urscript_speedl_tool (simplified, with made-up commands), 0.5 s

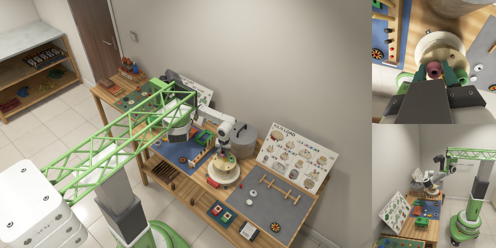R 181 1336 1056, 0 100 -1, 98 0 -21, 44. Base. Camera 2305, -3 71 71, 100 4 0

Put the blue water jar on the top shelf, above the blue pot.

speedl(in_tool([0.002, 0.000, -0.037, 0.00, 0.00, 0.00]), a=5)
rq_move(129)
set_base([0.000, 0.000, 0.000])
